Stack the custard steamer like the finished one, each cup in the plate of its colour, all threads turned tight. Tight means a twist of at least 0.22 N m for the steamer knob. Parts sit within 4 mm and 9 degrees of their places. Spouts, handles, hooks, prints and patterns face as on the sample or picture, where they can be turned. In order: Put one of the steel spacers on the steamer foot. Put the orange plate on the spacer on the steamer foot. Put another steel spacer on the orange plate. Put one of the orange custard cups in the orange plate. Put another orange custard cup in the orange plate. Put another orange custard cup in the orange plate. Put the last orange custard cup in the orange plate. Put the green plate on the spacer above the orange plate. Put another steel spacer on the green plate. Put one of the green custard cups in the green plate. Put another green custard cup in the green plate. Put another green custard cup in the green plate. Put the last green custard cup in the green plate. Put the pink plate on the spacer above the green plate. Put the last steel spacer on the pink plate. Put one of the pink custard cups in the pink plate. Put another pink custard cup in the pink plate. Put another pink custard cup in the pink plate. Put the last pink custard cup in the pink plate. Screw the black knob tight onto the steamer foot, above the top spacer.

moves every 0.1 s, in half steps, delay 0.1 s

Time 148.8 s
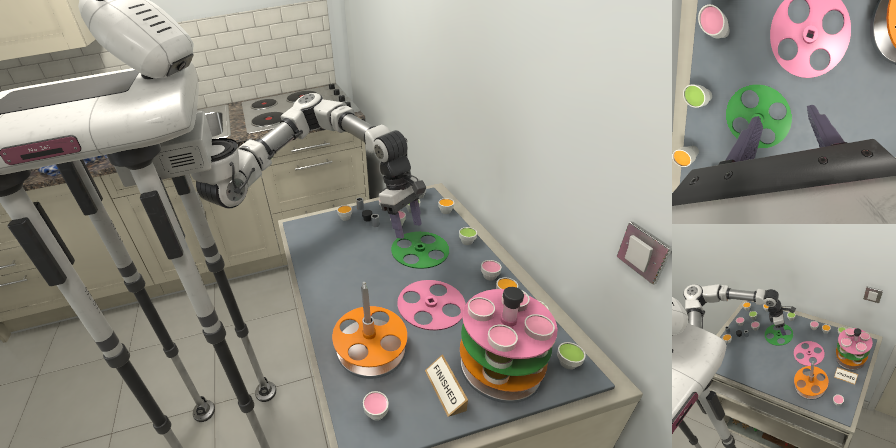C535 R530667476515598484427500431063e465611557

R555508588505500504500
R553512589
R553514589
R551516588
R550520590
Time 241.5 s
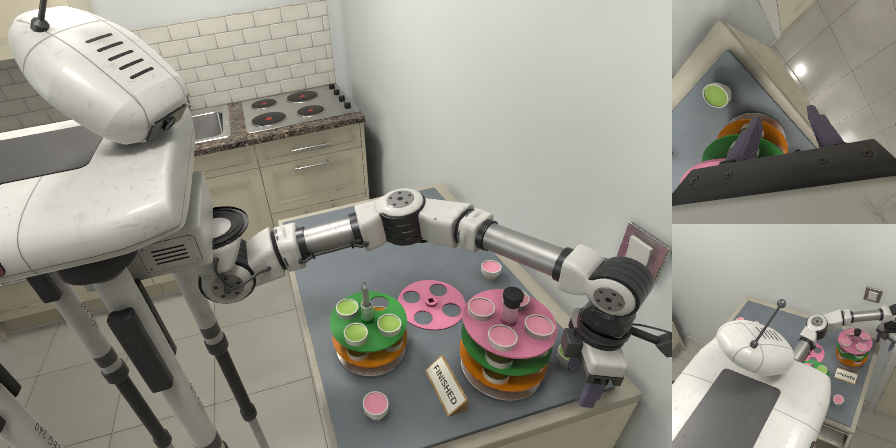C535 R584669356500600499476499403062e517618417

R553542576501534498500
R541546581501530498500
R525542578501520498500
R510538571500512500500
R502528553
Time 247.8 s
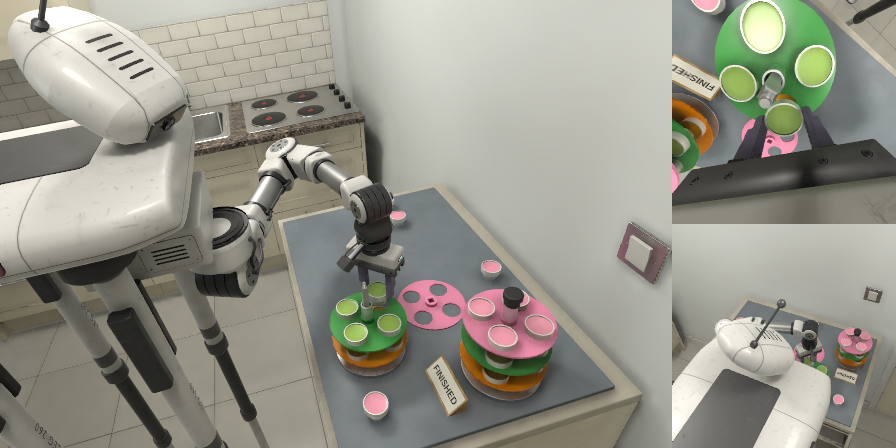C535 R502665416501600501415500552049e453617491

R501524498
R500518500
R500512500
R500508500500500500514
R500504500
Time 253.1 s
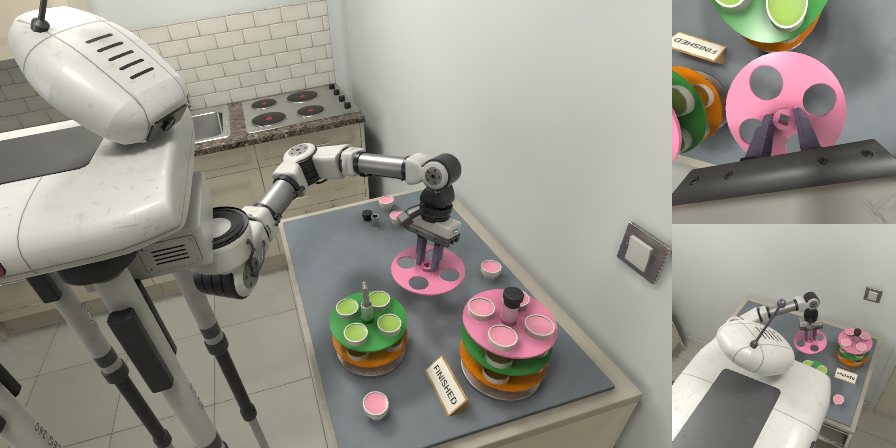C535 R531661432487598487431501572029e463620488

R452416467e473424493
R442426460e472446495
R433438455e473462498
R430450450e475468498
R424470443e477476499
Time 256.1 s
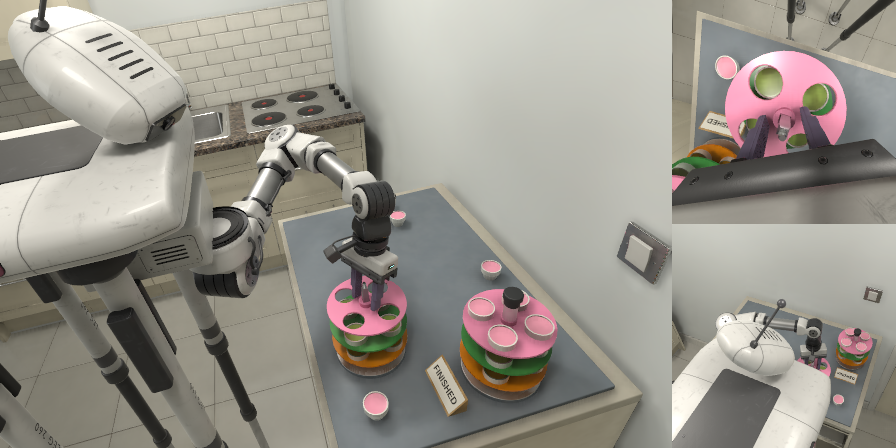C535 R494660404487598488432500574044e454607489

hold
R510496509
R520492521
R534486538
R545484555500498500496
R550488573500496500500
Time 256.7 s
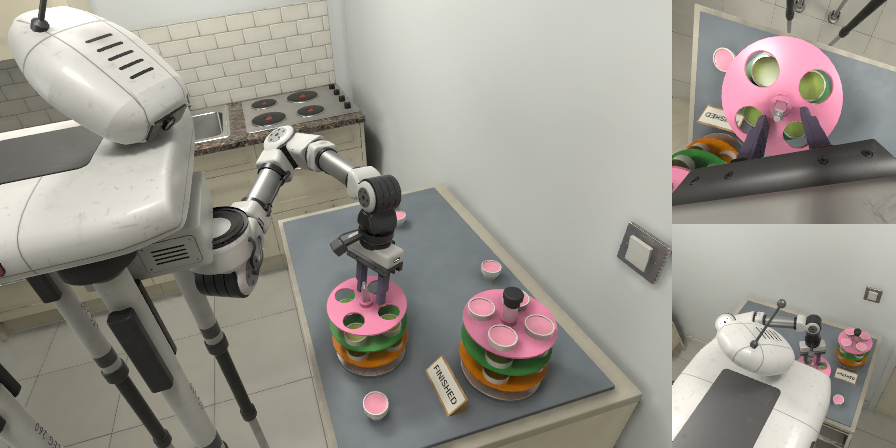C535 R499658409487598488433500574044e453608489

R547494587500494500500
R540504597501486498500
R528514602501480498500
R515524602502472501500
R505532601502466501500e437514511
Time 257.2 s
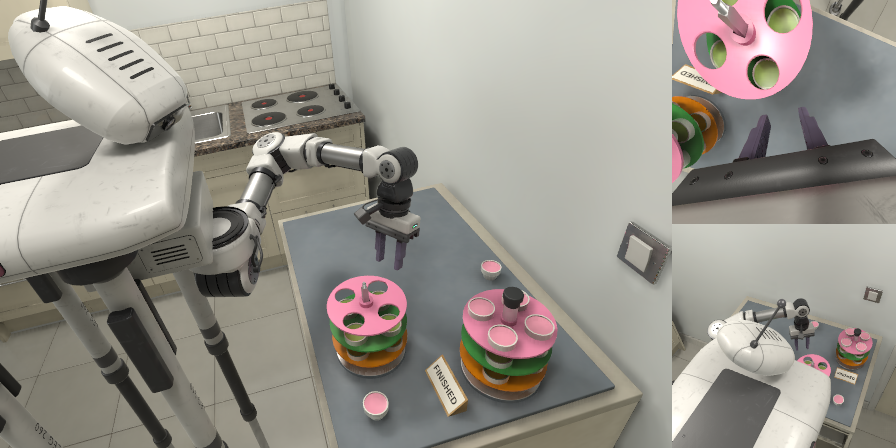C535 R510658435488598485424501564040e440614493

R497536598500466500500
R493538599501466498500
R490538600503464499500
R490534600502464501500
R492530601500464500500
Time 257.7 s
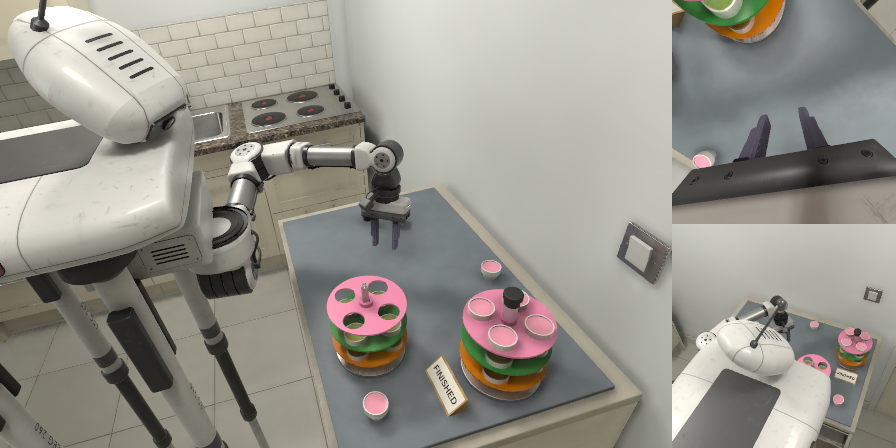C535 R509668463494598483407500535040e424620495

R496528602500464500500
R498526602500464500500
R500522603502464501500
R502522604502464501500
R502522604503466499500
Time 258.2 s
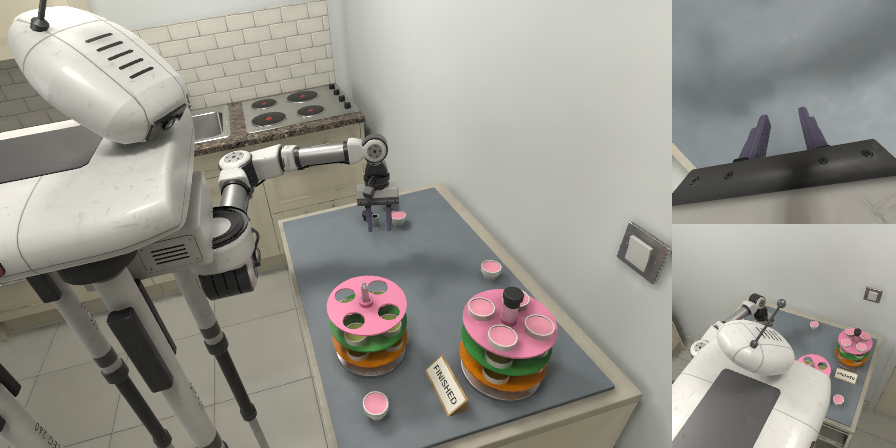C535 R509674488499598481400500505040e418623495

R500526603501470498500
R499530601500474500500
R499530592502482501500
R497528579502490501500
R498522556
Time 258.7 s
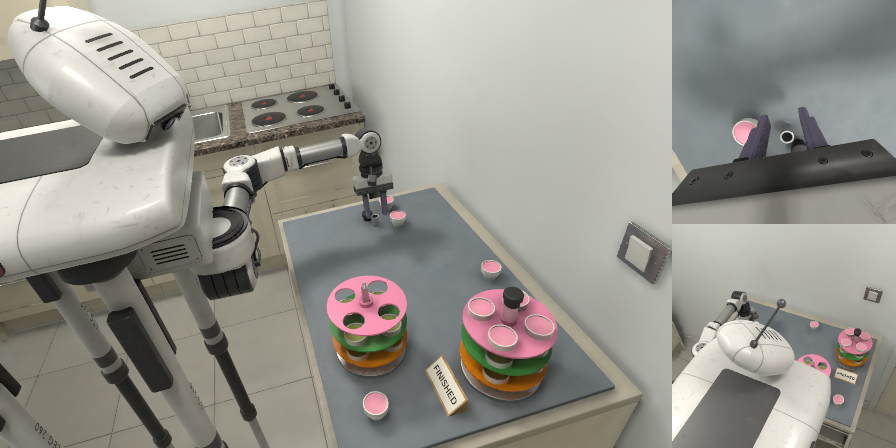C535 R509682518505598481402500478040e422628496

R499514535
R499508516
R501502504
hold
R501498498500498500500
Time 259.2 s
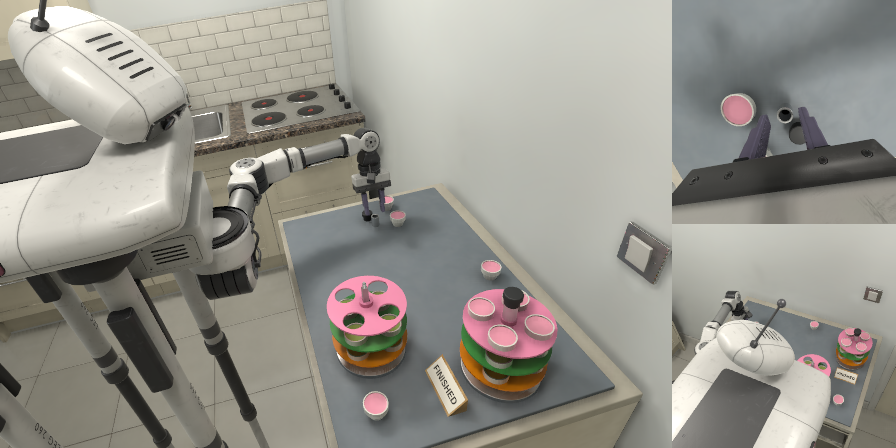C535 R508685525505598481403500477040e424629496

hold
R500500500
R500504500
R500518500
R500532500
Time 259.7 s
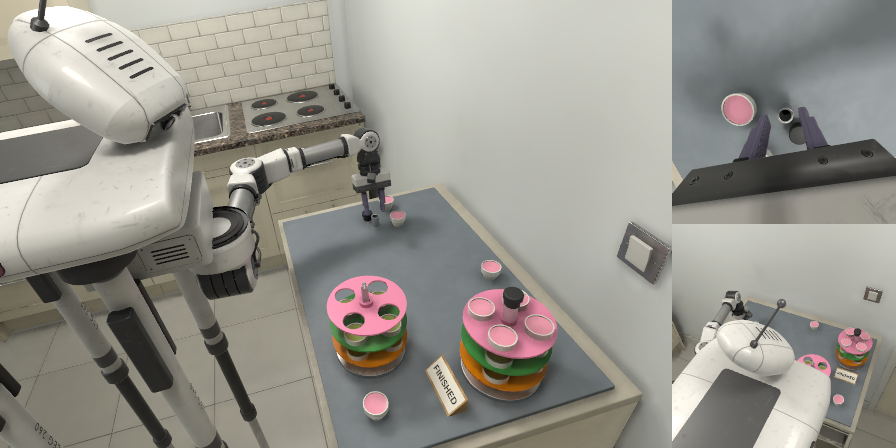C535 R508685525505598481403500476040e424629496

R500534500
R500528500501500498460
R500520500
R500514500
hold
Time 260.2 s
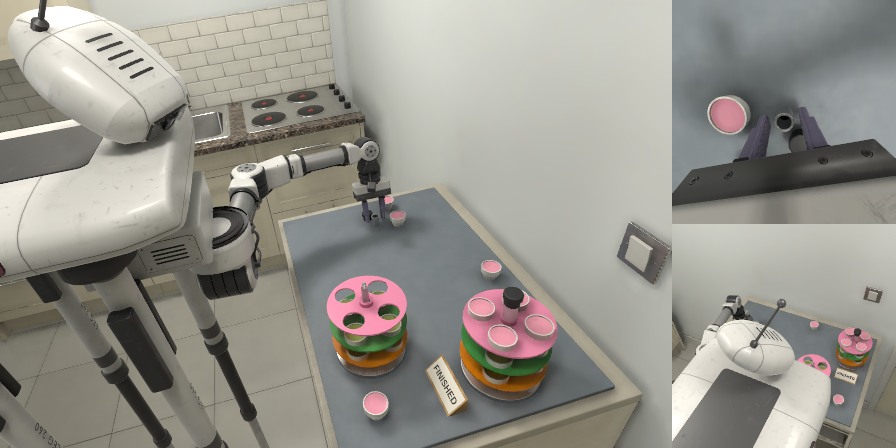C535 R508693525506598482403501476040e423633496

hold
hold
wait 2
R500488500
R501472498
R499446491
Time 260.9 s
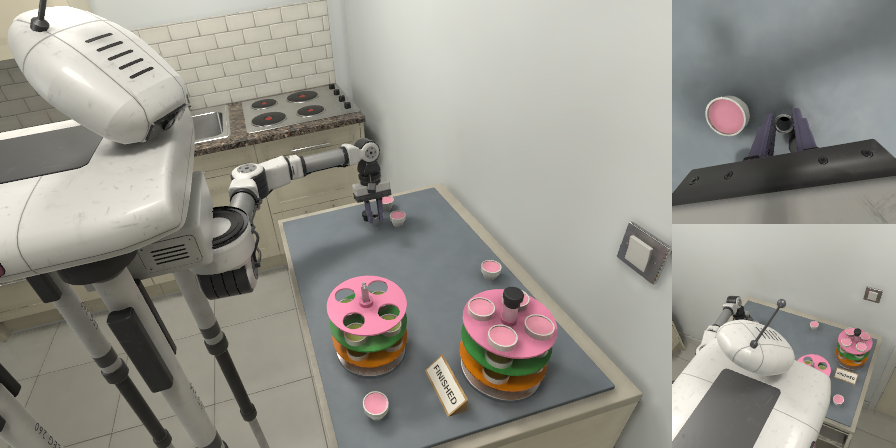C535 R508693525506598482403501476024e423633496

R498426480
R495416463499504502500
R495418444499508502500
R493428426500512500500
R493442413500514500500
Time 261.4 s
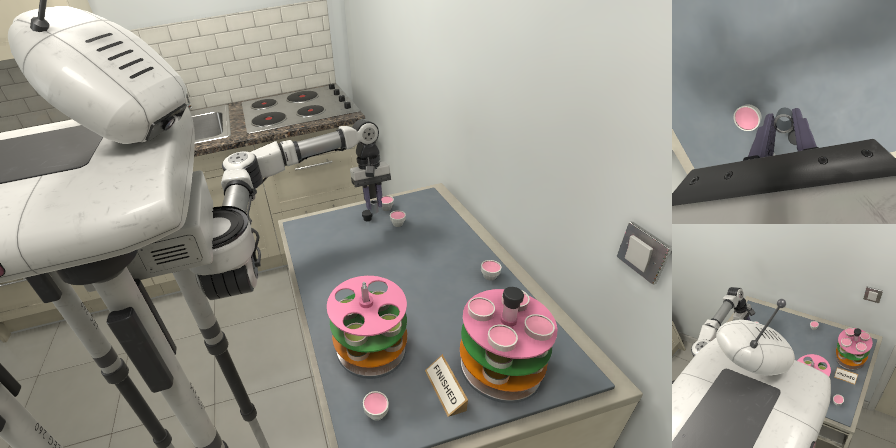C535 R507672514504598482402501480024e418621495

R491454405498518499500
R491462400497522501500
R489466398497524501500
R490468396498524499500
R489468398500524500500
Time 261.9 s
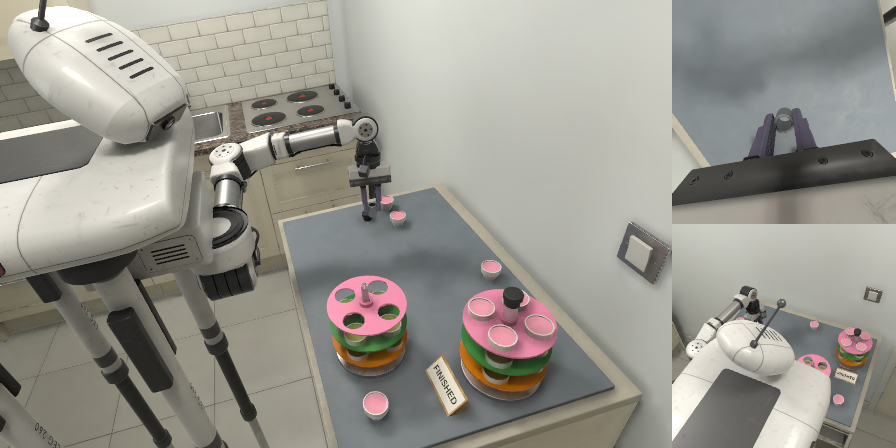C535 R505661491501598482400500497024e414617494

R489468398500524500500
R491466398498524499500
R491462400497524501500e516472497
R491460400497522501500
R491458400498522499500
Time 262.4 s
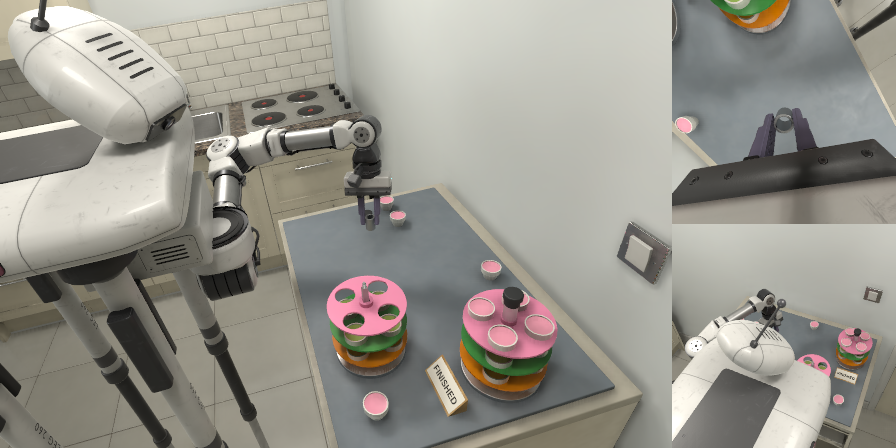C535 R501652463497598483402500520024e416611493

R489458399498524499500
R489460399498524499500
R489464398499524502500e546466494
R490468396499522502500e556462489
R490476396498520499500e555464486
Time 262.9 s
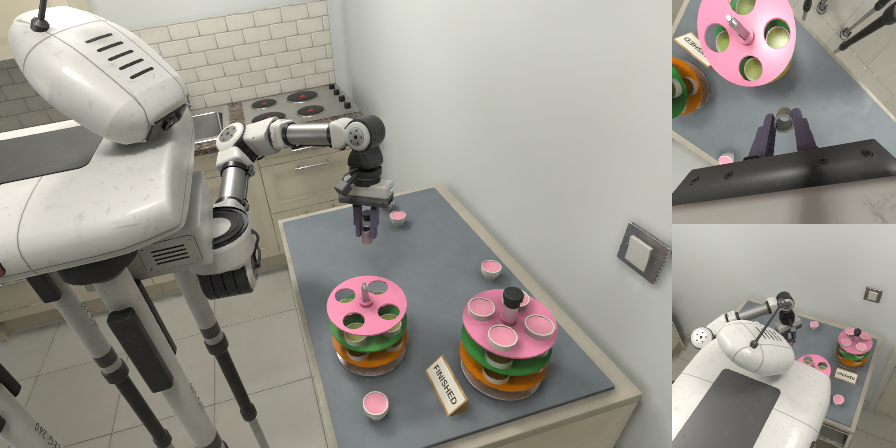C535 R498642436493598484409500540024e426602491

R490482396498516499500
R490492402498510499500e566478484
R493502413498508499500e575504491
R493506437e559510494
R496506461
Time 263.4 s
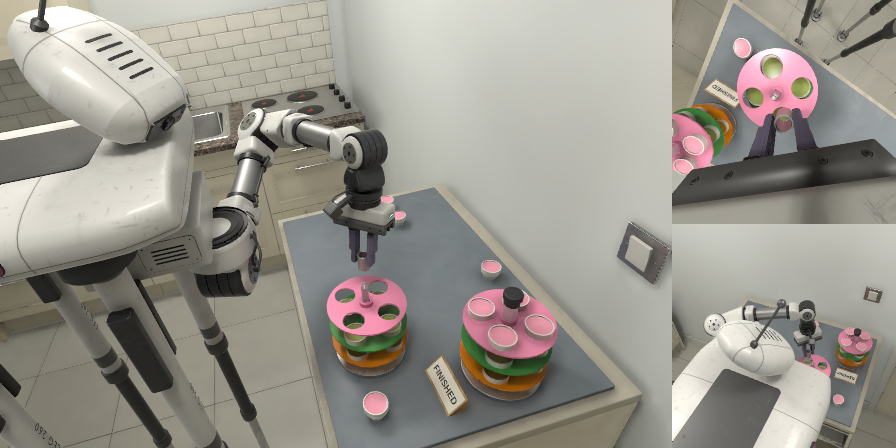C535 R495638409491598485415500552024e443596487

R498502480
R500500494
hold
hold
hold
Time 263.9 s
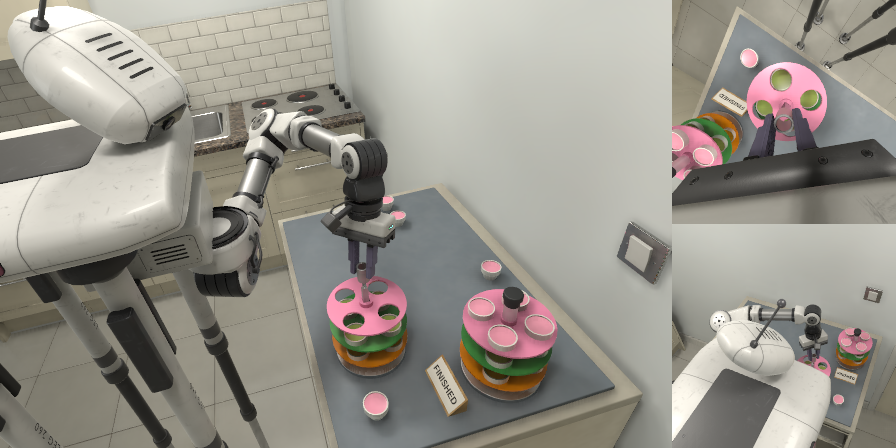C535 R494639404491598485415500553024e448596486

R500510500
R502522501499500502500
R501526503
R500524500
R500524500
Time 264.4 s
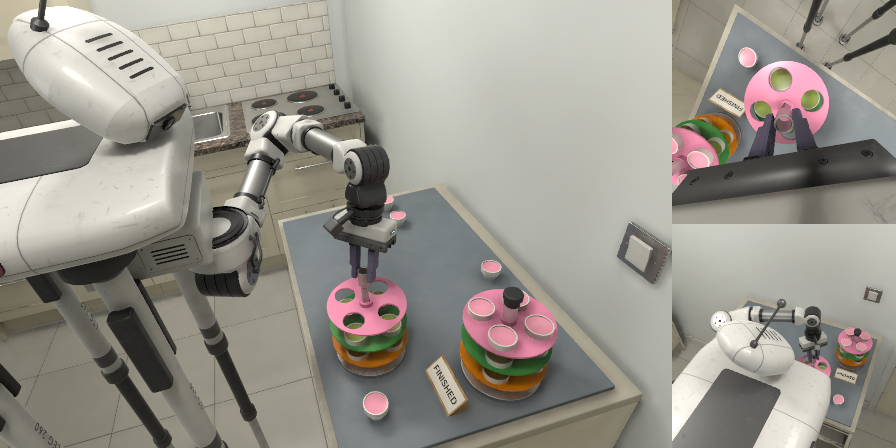C535 R494644404490598484415500553024e448598487

R500526500
R500528500
R500528500
R500524500
R500520500
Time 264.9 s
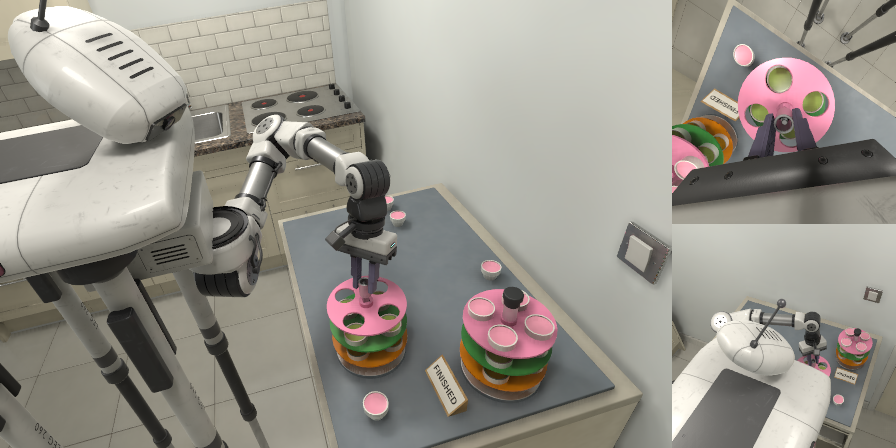C535 R494651404490598484415500553024e449601488

R500514500
R500510500500500500516
R500506500
hold
R500504500
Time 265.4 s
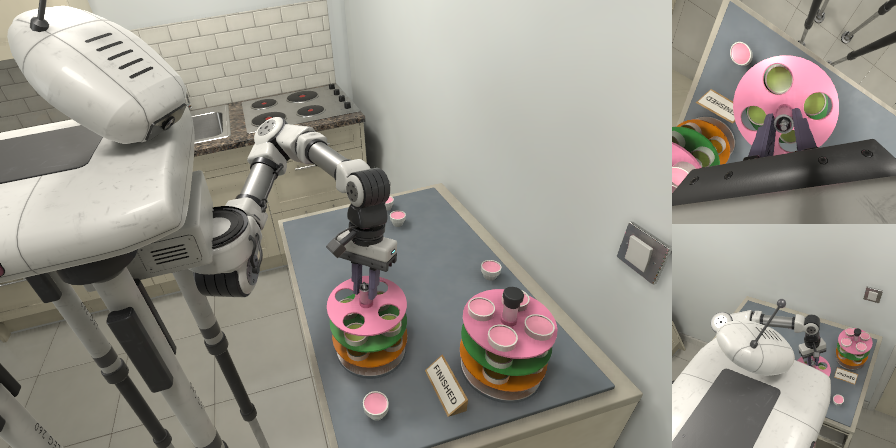C535 R494654404490598484415500553030e449602488

hold
hold
hold
hold
R506498513
R516496528
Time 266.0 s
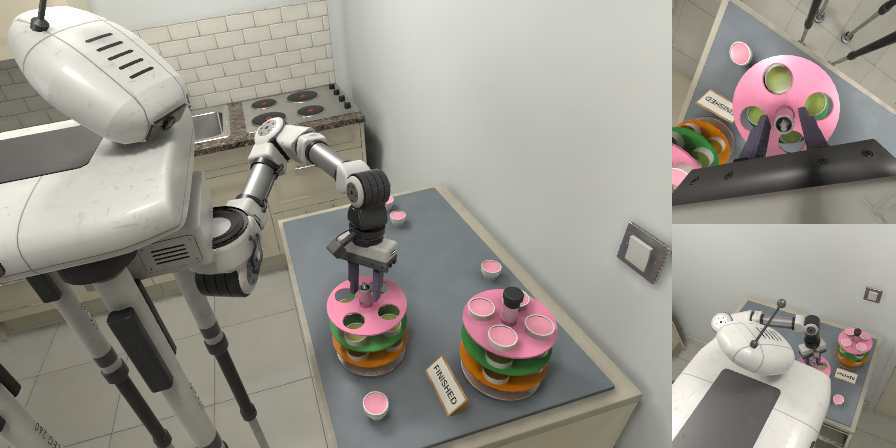C535 R495654405490598484415500553040e449602489

R524498550e475508506
R530500569502500501523
R536508583503500499500
R535516593503500497500
R531522599506500496500
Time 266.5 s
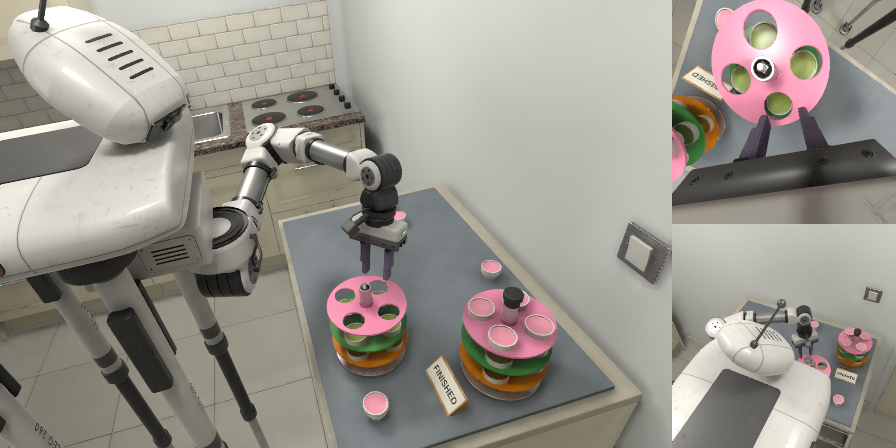C535 R502655421490598485415500553046e442606491

R529526598508500496500
R525530597508500496500
R523534598508500496500
R521536597508500494500
R521534597508500494500
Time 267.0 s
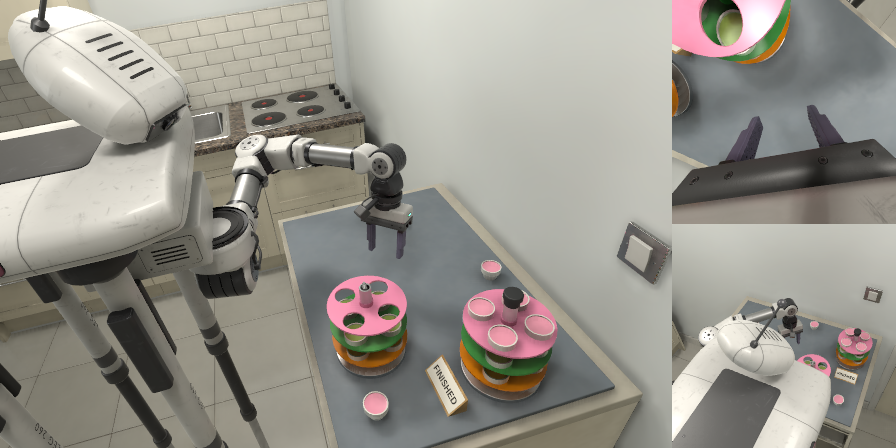C535 R510664451494599491415500552063e431615494

R518532599508500496500
R518532599508500496500
R518532599508500494500
R518532599508500494500
R518530599508500496500
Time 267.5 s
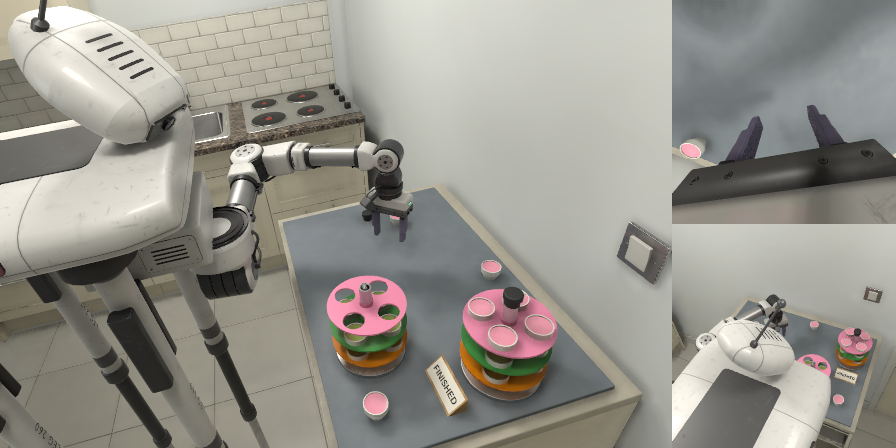C535 R515672475498600496415500552063e427619495

R520528599506500496500
R520528599
R520528599503500499500
R523528598
R526528595503500499500
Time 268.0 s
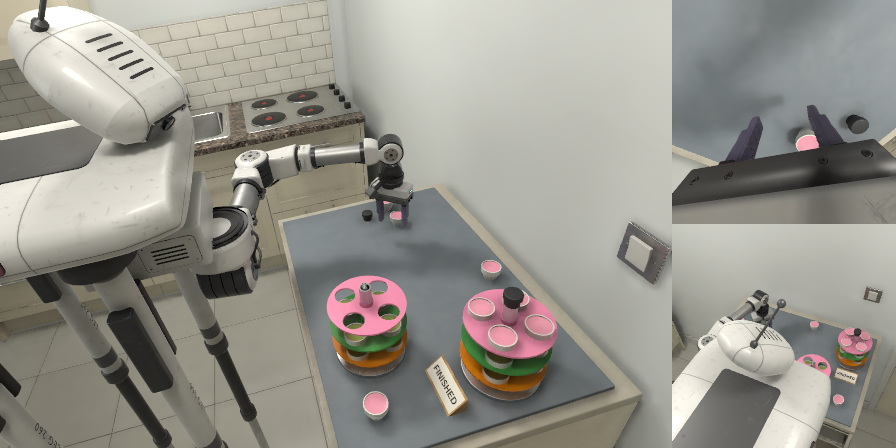C535 R521680505500600499415501552063e430625496

R524526588
R522520575
R516514554
R510508533
R506504515
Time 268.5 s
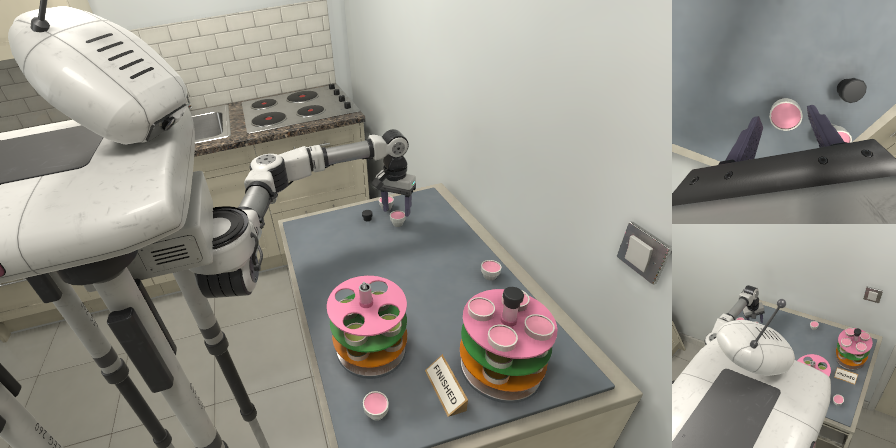C535 R526685523501600499415501552063e439628495

hold
R502500501
hold
hold
R500510500
R500522500
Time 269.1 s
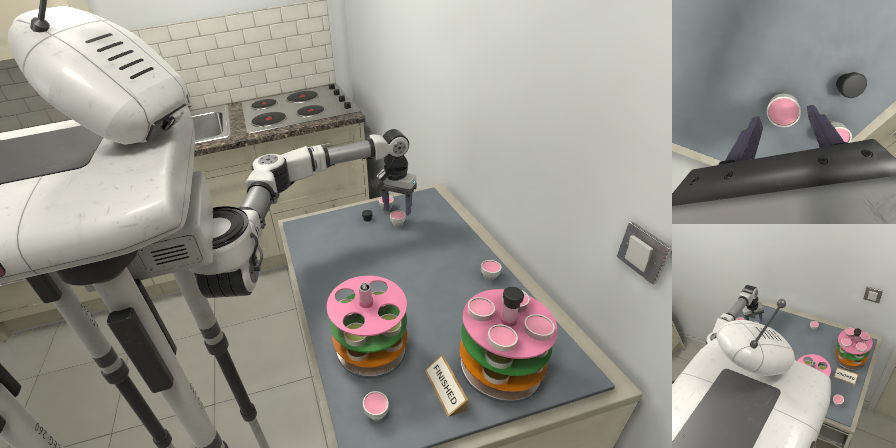C535 R526686524501600500415501552063e439628495

R500524500
R502518501500500500460
R500514500500500500460
R501510498500500500460
hold
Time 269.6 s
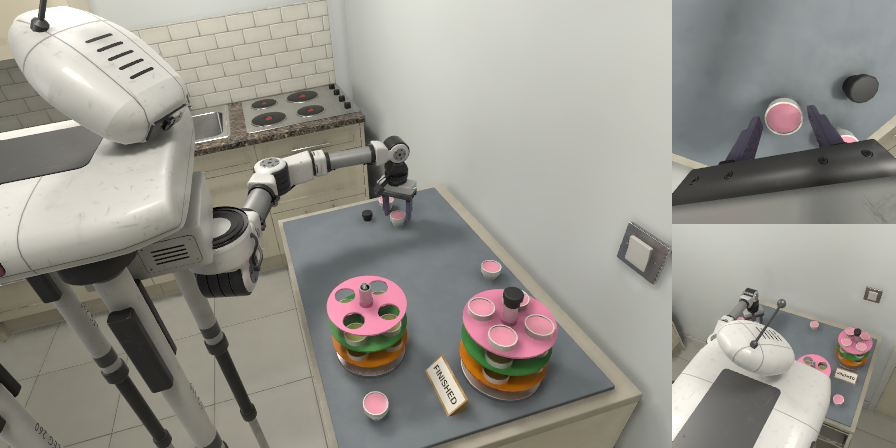C535 R526691524501600500415501552060e439630495

R500502500500500500460
R500502500500500500490
R500502500500500500490
R500502500500500500490
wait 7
R500488500
R499470497
R497442491
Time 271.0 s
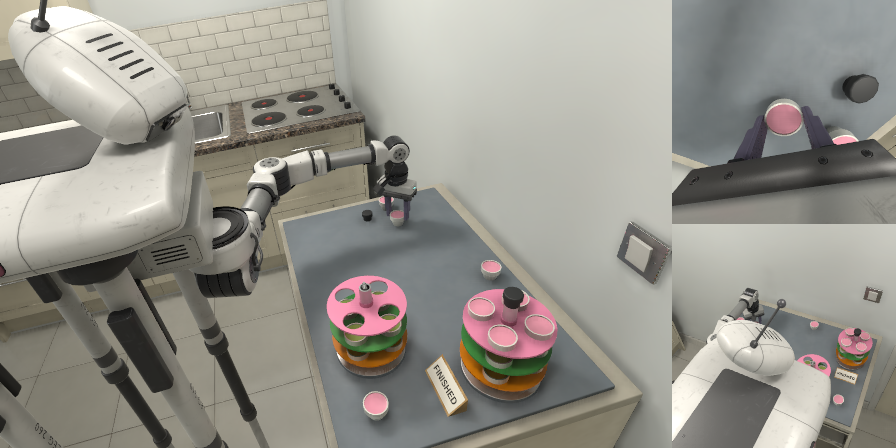C535 R526688523501600500415501552049e439629495

R496424480
R492418460500496500500
R490422440500492500500
R486434420500486500500
R484448406500480500500
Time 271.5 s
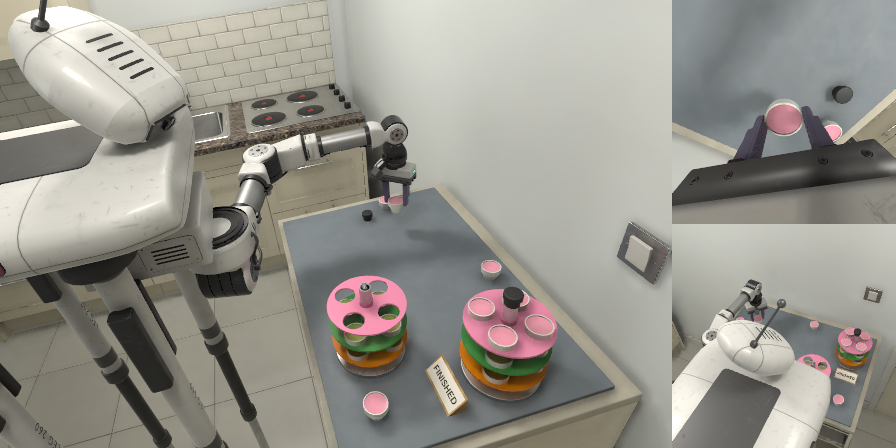C535 R524670513501600501413501549049e435620495

R485460398497476501500
R486470394497472501500
R489478393498468499500
R491480392498468499500
R492480390497468501500
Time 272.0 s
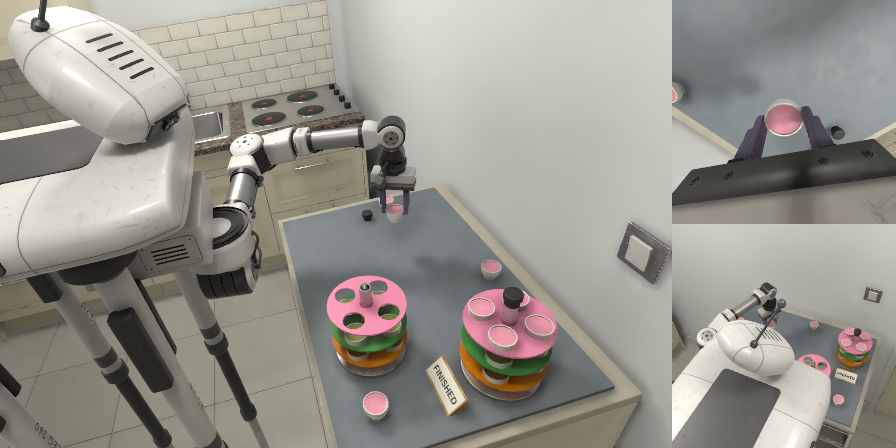C535 R520661485501600501403501525049e429613494

R494480391499468502500
R496480391500468500500
R498478390498468499500
R500478391498468499500
R499478392498468499500
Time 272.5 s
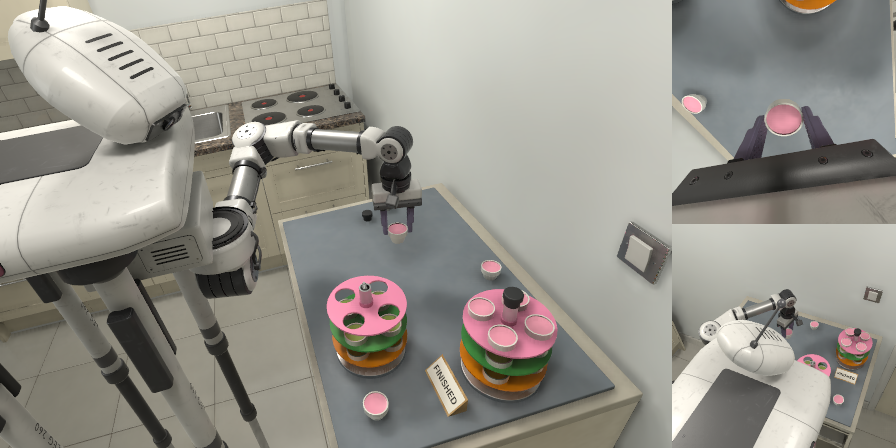C535 R518655455501600501400501495049e434604492

R498478390498468499500e549476485
R496478391498468499500e557488485
R491482392500468500500e563500487
R485486392500470500500e566500484
R479492392498474499500e562490478
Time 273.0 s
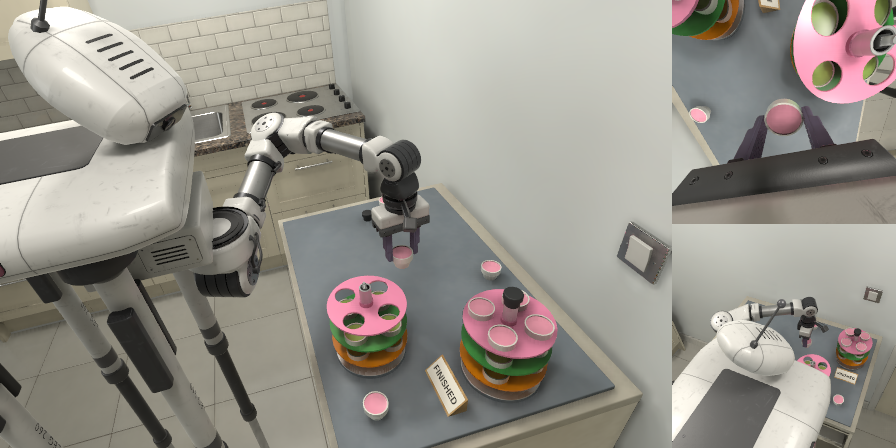C535 R516650425501600501406501466049e448599487

R473496396498480499500e566500478
R465502407499486502500e560500478
R465508421499492502500e548492476
R470510444498496499500e537506485
R478506465498498499500e531526495
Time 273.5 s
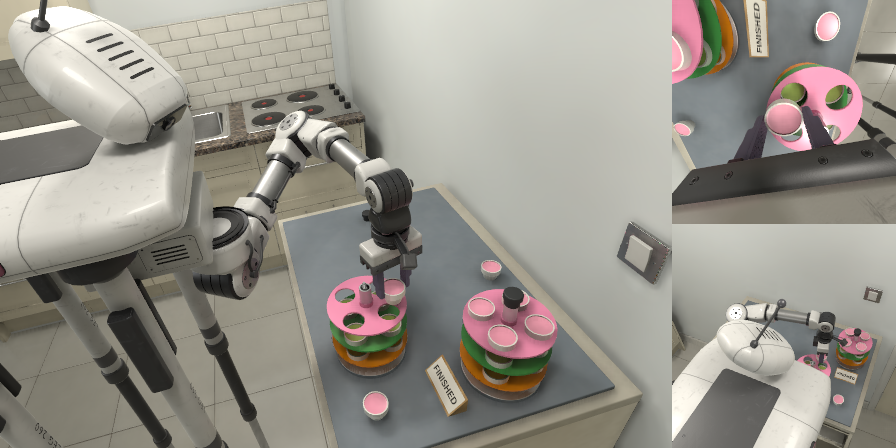C535 R508650400501600501412501453049e464597481

R490504486e521526499
Re509510499
R500500500
hold
R500502500
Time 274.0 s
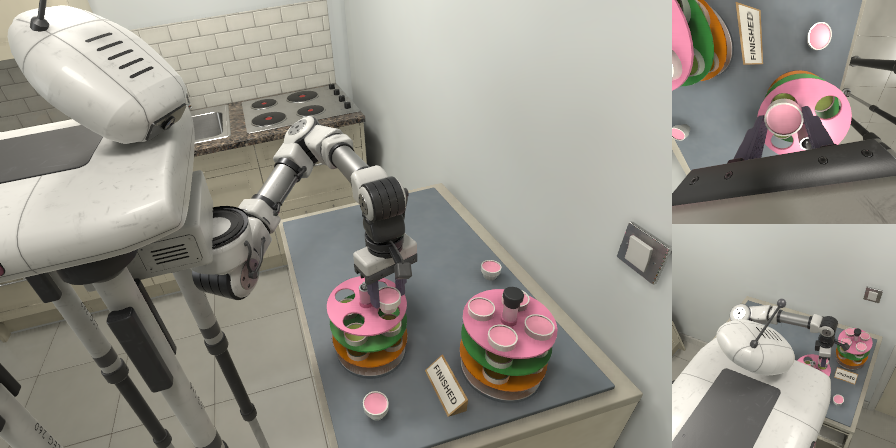C535 R505651397501600500412501453049e469601480

R502516501
R501530503
R499532502
R500528500
R501520498
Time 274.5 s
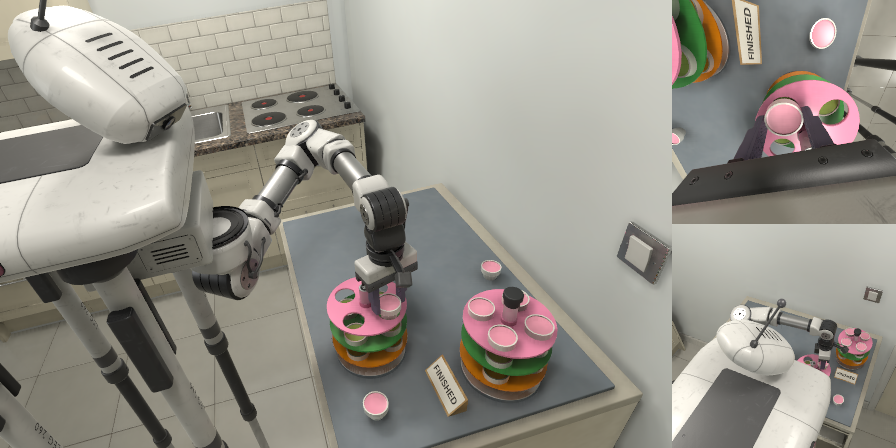C535 R506658398501600500412501453049e469603481

R500514500500500500514
hold
hold
R500502500
hold
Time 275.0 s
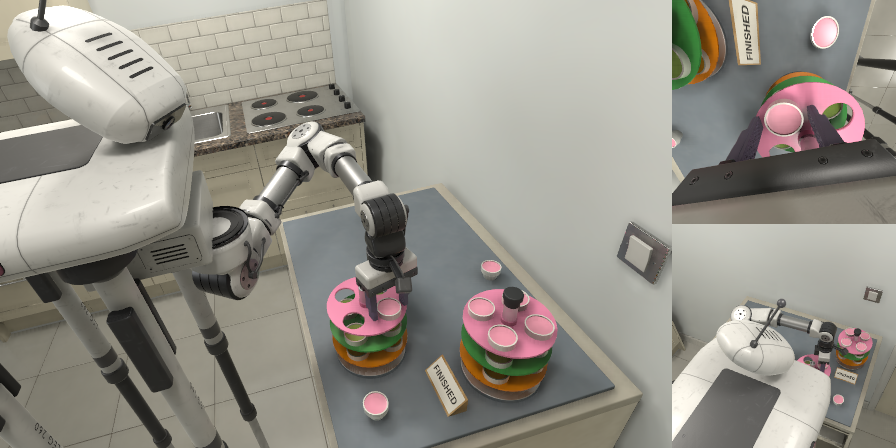C535 R506660398501600500412501453063e470604481

hold
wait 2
R500486500
R502470501
R504450506
R508432513
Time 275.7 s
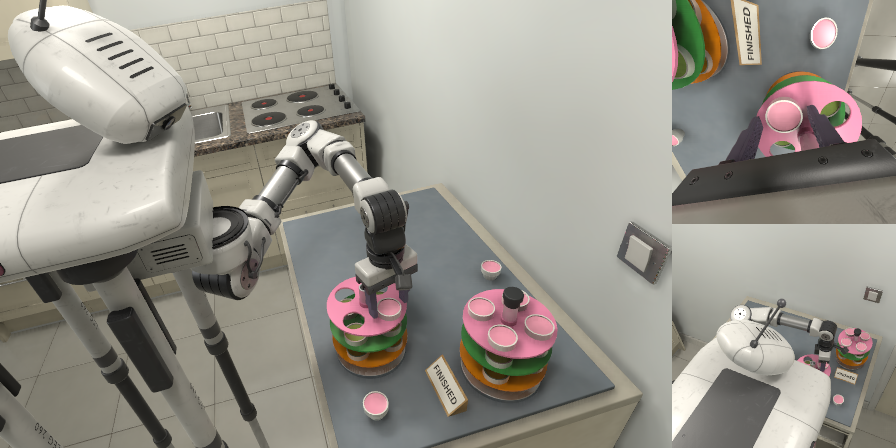C535 R506657397501600500412501453063e469603481

R514430528
R517438544502500501500
R521454564503500503500
R524472580505500504500
R526492593505500504500
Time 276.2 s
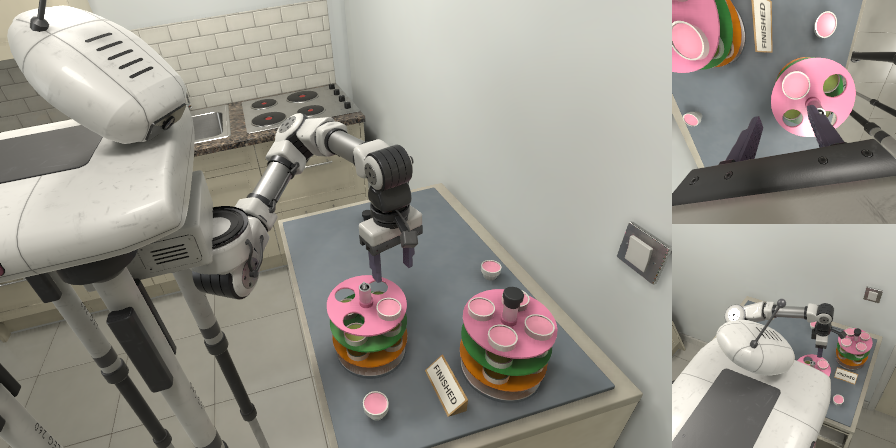C535 R510639409500600502412500453063e461600484

R526508601508500502500
R523520604510500503500e449496515
R521528604509500505500e450490511
R517532602509500505500
R515536602511500504500
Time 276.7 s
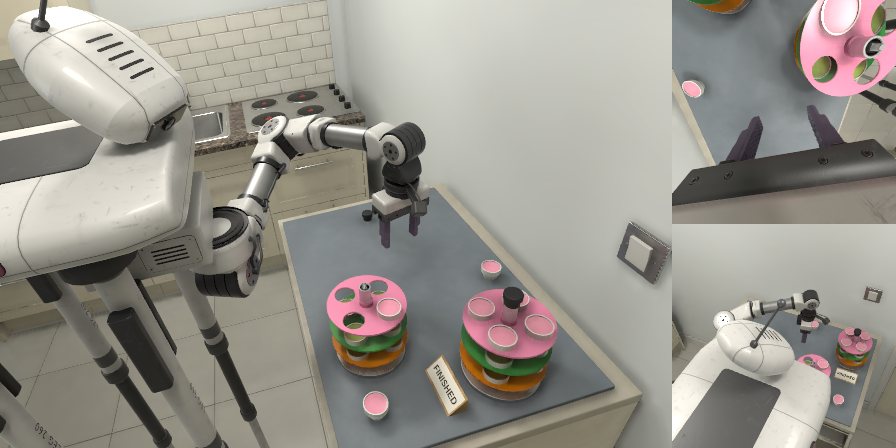C535 R516642434496600507412500453063e451601488

R513538601511500504500e465490505
R509538600510500503500e466484501
R505538601510500503500
R505540601509500505500
R502540602509500505500
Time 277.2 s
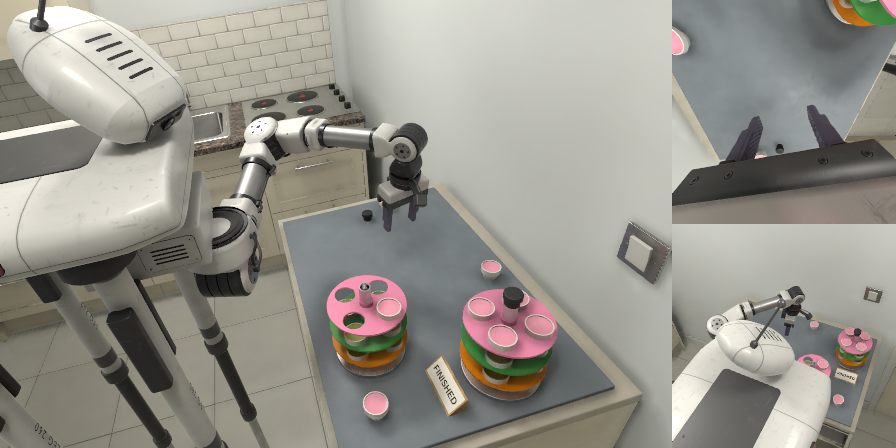C535 R520653465491598517412500452063e441603491

R501538601510500503500
R497536600511500504500
R497536600511500504500
R496538602510500503500
R494538601509500505500
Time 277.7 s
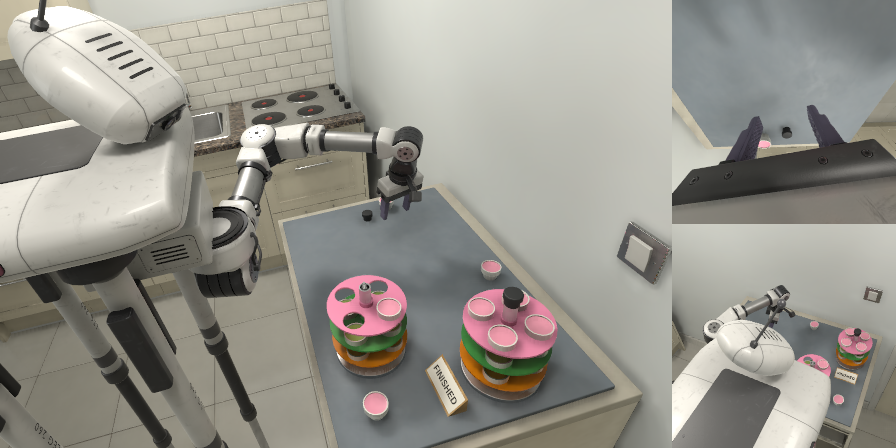C535 R520664493487596525412501452063e437608492

R492536601509500505500
R493536599510500503500
R494536601508500502500
R496536602506500502500
R497538600
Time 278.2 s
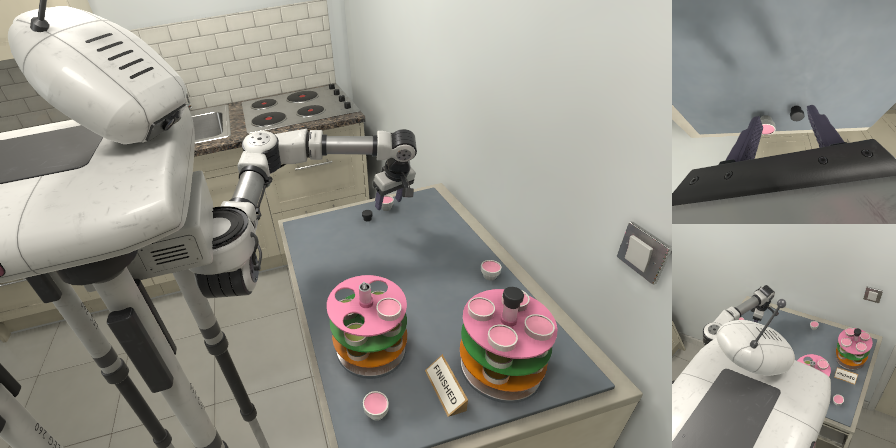C535 R518674521483593531412500452063e438613493

R500538597
R504534592503502499500
R508532578
R509524558
R509516537
